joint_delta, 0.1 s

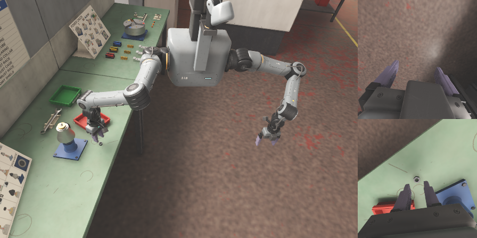R joints 96 7 112 113 67 -3 -85, 267 -553 965, 0 0 -100, 83 -55 -1, 34. L joints -10 81 -11 119 -75 -18 117, 297 444 917, 0 0 -100, 0 -100 0, 94. Torso joints 498. Base. Camera 1147 -259 2043, -68 12 -72, 9 99 8

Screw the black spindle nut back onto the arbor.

R478500514488496480462500 L502498499500499499500500 B500500500
